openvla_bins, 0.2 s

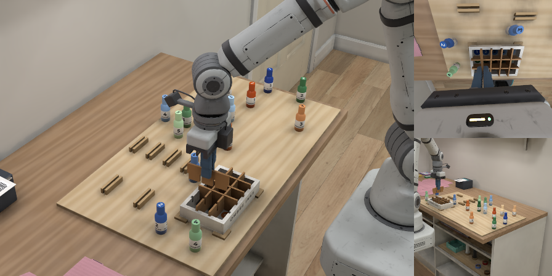R 2 67 1233, -3 82 58, 44 -51 74, 3. Camera 894, 3 -82 -58

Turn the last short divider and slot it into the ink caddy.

132 143 131 128 137 135 0
